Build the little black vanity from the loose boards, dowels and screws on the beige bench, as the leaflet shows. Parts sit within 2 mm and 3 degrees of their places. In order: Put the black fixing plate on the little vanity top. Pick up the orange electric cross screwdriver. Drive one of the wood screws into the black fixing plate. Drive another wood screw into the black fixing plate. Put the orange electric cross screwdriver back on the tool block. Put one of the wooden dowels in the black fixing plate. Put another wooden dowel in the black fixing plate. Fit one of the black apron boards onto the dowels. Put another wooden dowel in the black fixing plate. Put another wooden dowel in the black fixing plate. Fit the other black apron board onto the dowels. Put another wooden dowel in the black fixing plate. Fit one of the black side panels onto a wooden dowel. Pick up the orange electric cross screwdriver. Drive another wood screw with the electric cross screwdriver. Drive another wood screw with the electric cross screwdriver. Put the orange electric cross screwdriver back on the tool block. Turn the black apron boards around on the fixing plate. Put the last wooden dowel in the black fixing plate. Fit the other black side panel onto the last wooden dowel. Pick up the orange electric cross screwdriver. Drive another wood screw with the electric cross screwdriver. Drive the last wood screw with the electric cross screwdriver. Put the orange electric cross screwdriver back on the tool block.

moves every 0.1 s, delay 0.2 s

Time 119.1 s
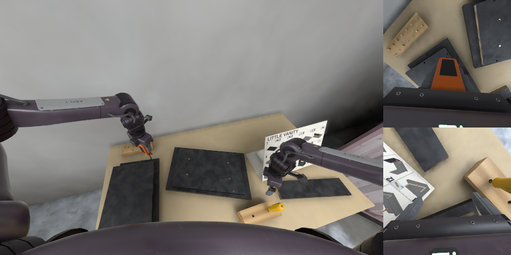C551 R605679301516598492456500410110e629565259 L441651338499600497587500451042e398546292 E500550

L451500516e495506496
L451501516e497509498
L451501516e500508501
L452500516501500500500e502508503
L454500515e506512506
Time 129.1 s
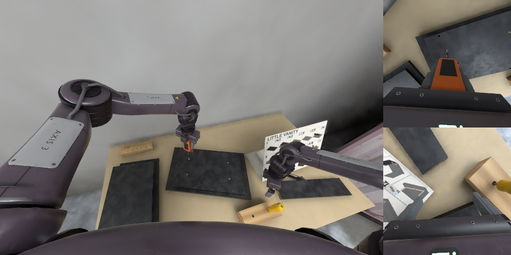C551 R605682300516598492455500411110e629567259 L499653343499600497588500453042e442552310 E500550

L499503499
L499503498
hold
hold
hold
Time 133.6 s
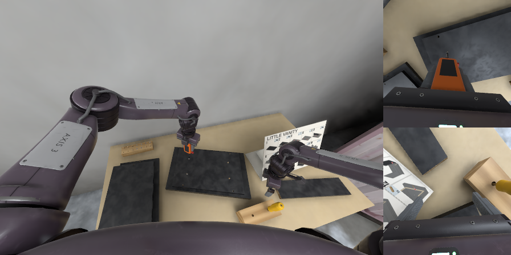C551 R605682302516598492455500411110e629567261 L499660344498600498589500454042e444557312 E500550

L497515497
hold
hold
hold
L498514497
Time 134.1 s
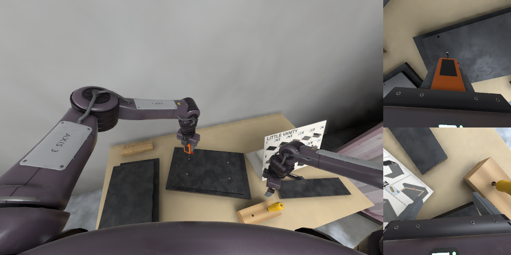C551 R605682302516598492455500411110e629567261 L499660344499600498589500454042e444557312 E500550

L498514497
L498515497
hold
hold
hold
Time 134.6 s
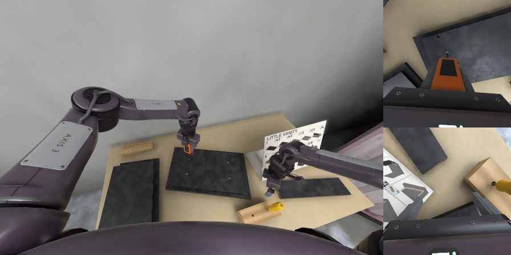C551 R605682302516598492455500411110e629567261 L499660344498600498589500454042e444557312 E500550

hold
hold
hold
hold
hold
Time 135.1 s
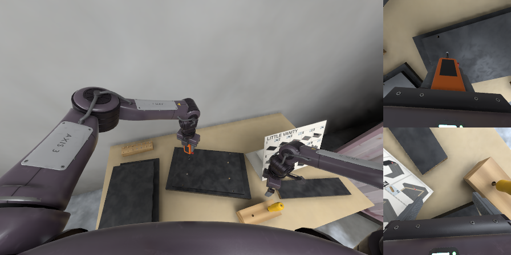C551 R605682301516598492455500411110e629567260 L499661344498600498589500455042e444557312 E500550

hold
hold
L498513497
L498514497
hold
L497515497
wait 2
R496493502 L498510497
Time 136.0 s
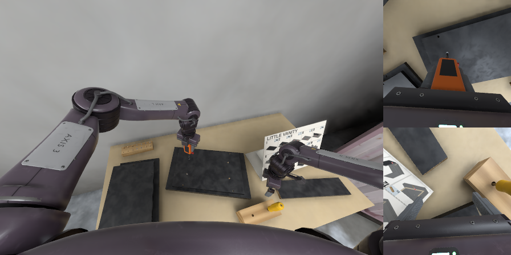C551 R605682302516598492455500411110e629567261 L499661344498600498589500455042e444558312 E500550

R493484504 L498504497
R487473507 L498495497
R480465509 L498486496
R473463512 L498475497
R467467514e490496525 L499472497
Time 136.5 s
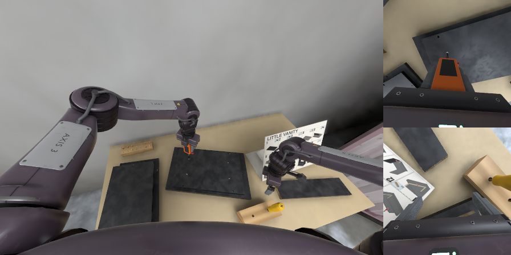C551 R602675302516598492455500411110e629565259 L499660343499600498588500453042e443557310 E500550

R462473518e484492536 L499478498
R459477521e479488542 L499486499
R458478523e474483544
R458479522e471476543 L499498499
R459479520e468473539 Le502504500
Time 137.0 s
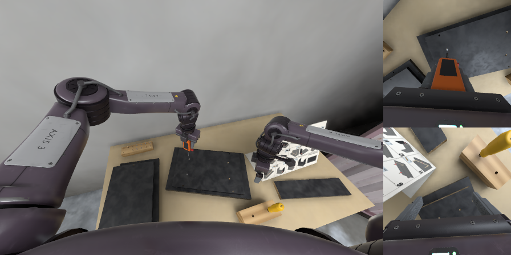C551 R584659312516598493455501411110e623561273 L499650343498600498588500453042e441551311 E500550

R463480517e467472533
R472485513e472476524
R483491508e480485515
R491495503e490492507
hold
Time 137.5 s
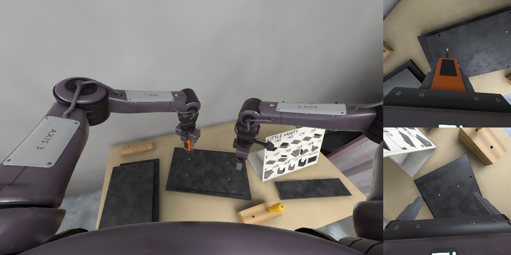C551 R565648323516598492455500411110e608547291 L499649342498600498588500453042e441551310 E500550

hold
hold
hold
hold
L498499499
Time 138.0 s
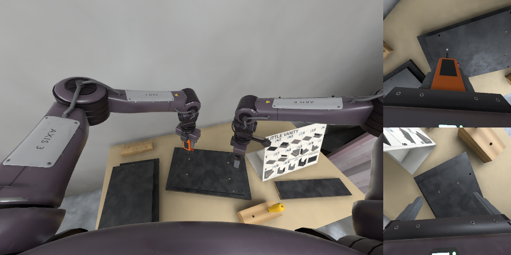C551 R563647324516598492455500411110e605545293 L499649342498600498588500453042e441551310 E500550

R498500499
hold
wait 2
R499499498 B500498496
B500492483
B500484465
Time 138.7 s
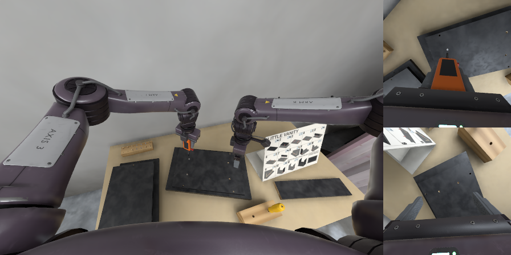C551 R562647324516598492455500411110e605545293 L499649342498600498588500453042e441551310 E500550

B499477450
B499472441
B499471439
B499473444
B499479455
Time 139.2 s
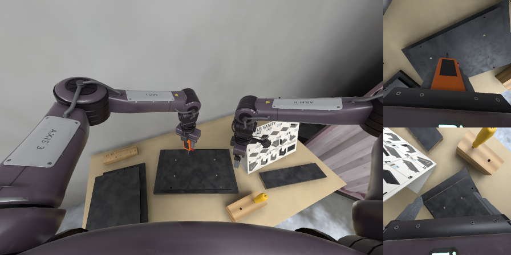C551 R563647324516598492455500411110e607545292 L500649342499600497588500453042e442551309 E500550

B499487470
B499495488
hold
R497499500
hold
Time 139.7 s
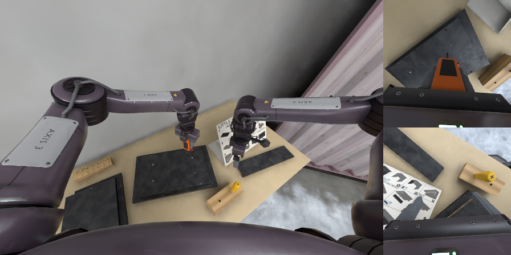C551 R561647324516598492455500411110e602545294 L498649342498600498588501453042e438551310 E500550

hold
hold
hold
hold
hold
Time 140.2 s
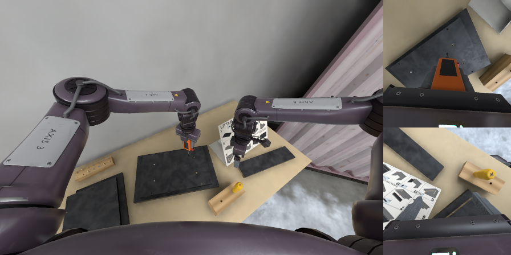C551 R562647324516598492455500411110e605545293 L499649342498600498588500453042e441551310 E500550

hold
L491498498500501500500
L481499497500502500500
L467499497500503500500
L455500496500504500500
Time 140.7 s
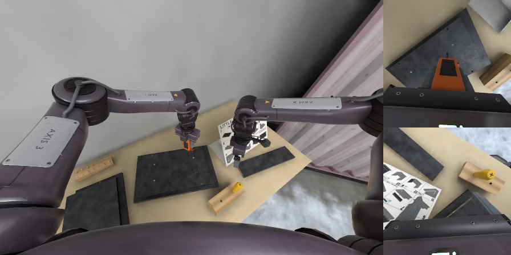C551 R562647324516598492455500411110e605545293 L498649342498600498588500452042e440551310 E500550

L447500496501504500500
L445500495500504500500
L445500495500505500500
L446500495500505501500
L447500496500505501500e469494482
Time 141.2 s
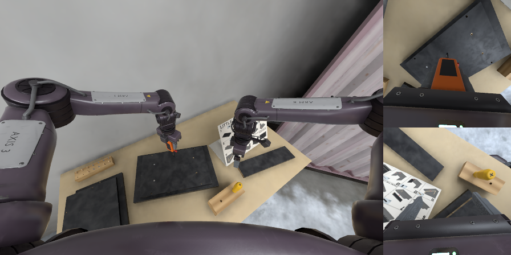C551 R562647324516598492455500411110e606545293 L474650341498600498584500446042e420549305 E500550

L446500496500505501500e470493480
L446500495500505500500e470497478
L446500495500505500500e473499478
L446500495501504501500e477497478
L446500496501504501500e477504477
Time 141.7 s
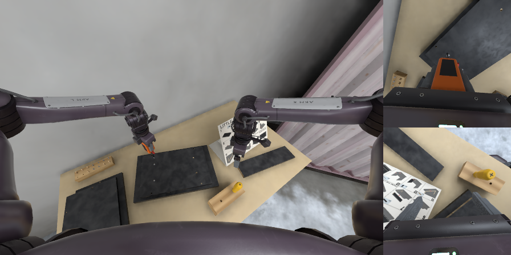C551 R562647324516598492455500411110e605545293 L444651339498600498579501438042e400546293 E500550

L447500496500505501500e479509478
L446500495500505501500e482504478
L447500496501505500500e484505478
L448499496501505500500e486509480
L447500495500505501500
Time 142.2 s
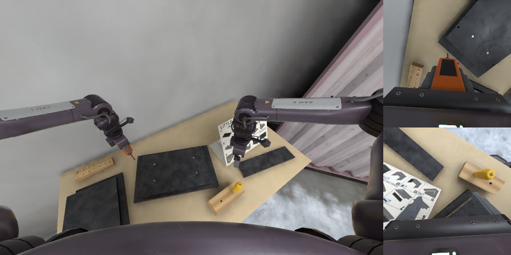C551 R563647324516598492455500411110e606545293 L414652338497600499573502431042e387547279 E500550

L447500495500505501500
L447500496500505501500
L448499496501505501500
L448499495501505501500
L448499495500505500500
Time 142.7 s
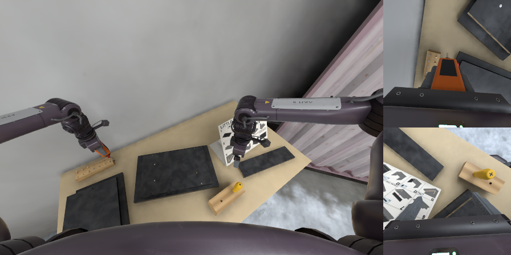C551 R563647324516598492455500411110e606545293 L384653336497600500566502425042e381551270 E500550

L449499496500504501500
L454499497501504501500
L466498497500504501500
L479497497
L491497498
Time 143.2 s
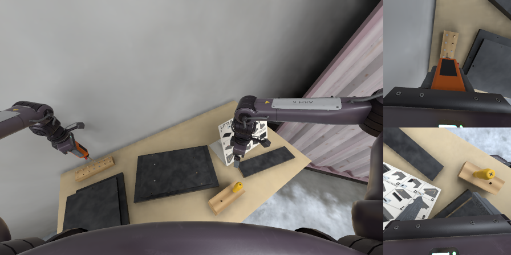C551 R563647324516598492455500411110e606545293 L355654335496600501559503419042e381553270 E500550

hold
hold
L502498498501500500500
hold
hold
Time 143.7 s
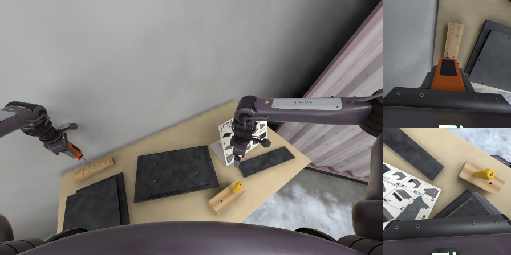C551 R563647324516598492455500411110e606545293 L349654334496600501557503418042e382553272 E500550

hold
L502497499
L503497499
L504496499
L504496499
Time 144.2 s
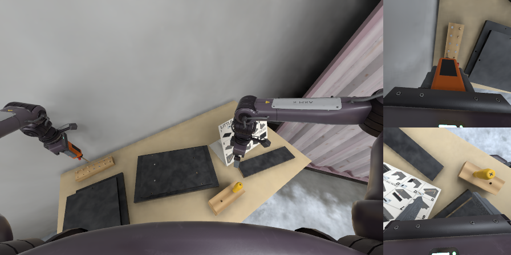C551 R563647324516598492455500411110e606545293 L349654334496600501557503418042e382553271 E500550

hold
hold
L502501498
L502504497
L502507496
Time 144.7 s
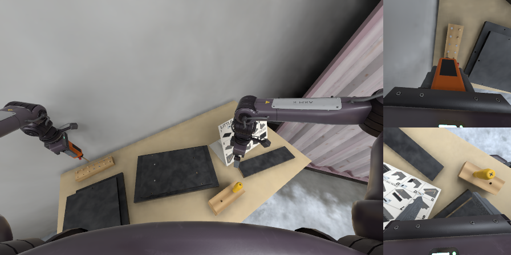C551 R563647324516598492455500411110e606545293 L350654335496600501557503418042e381553271 E500550

L502510496
L502510497
L502507498500501500500
L502504498
L502503498
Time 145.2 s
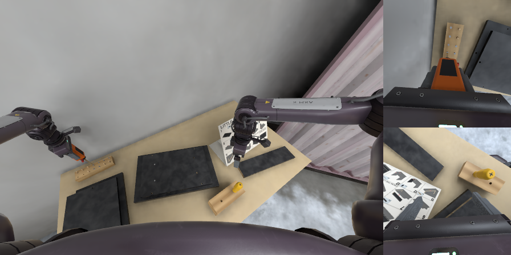C551 R563647324516598492455500411110e606545293 L351660334496600501557503418042e382555271 E500550

L501503498
L501503498
L501500498
L501497498
L501493498
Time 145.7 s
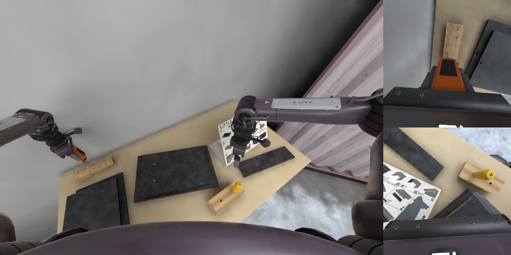C551 R562647325516598492455500411110e606545294 L350661334496600501557504418042e382556273 E500550

L501487498
L502482498
L503480498
L502481498
L501482498
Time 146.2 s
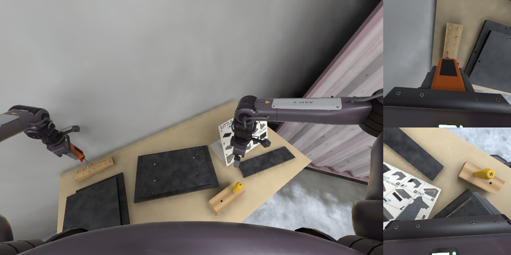C551 R563647324516598492455500411110e606545293 L351656334496600501557503418042e381554270 E500550

L501486499
L501490500
L501494499
hold
hold
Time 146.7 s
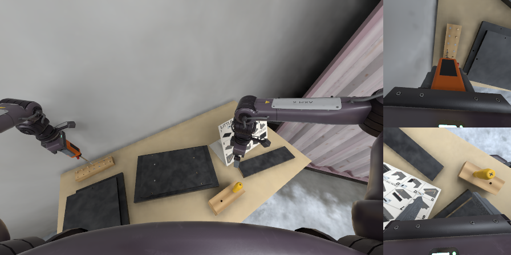C551 R563647324516598492455500411110e606545293 L351650334496600501557503418042e380552269 E500550

hold
hold
hold
L501498498
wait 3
R509500497e500495499 L509495499
R518500496e507491493 L519492500
R530499494e515493486 L532487501
R540499491e521497480 L543483501
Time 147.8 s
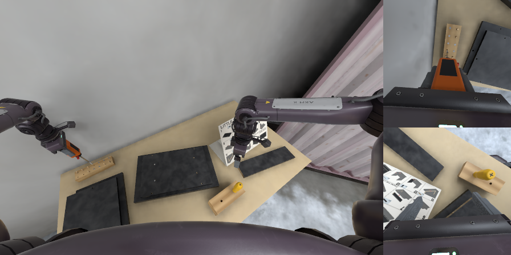C551 R564647324516598492455500411110e607544292 L352650334496600501557503418042e380551268 E500550

R547500490e526502474 L550480502
R549500489e526506471 L552481502
R547500490 L551482504499500499500
R542500492 L550484504
R532500494 L552487504
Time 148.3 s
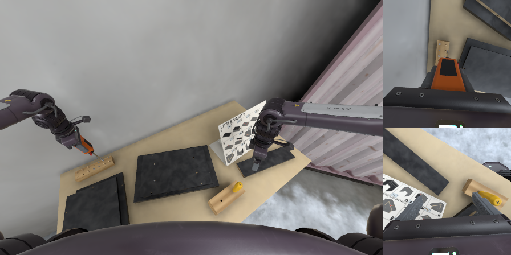C551 R585646320516598492455500411110e619543279 L374641335496600502557504418042e378548264 E500550

R521500495 L553491503
R510499497 L553495503e512492522
L553498503
L553499504
L553499503499500499500
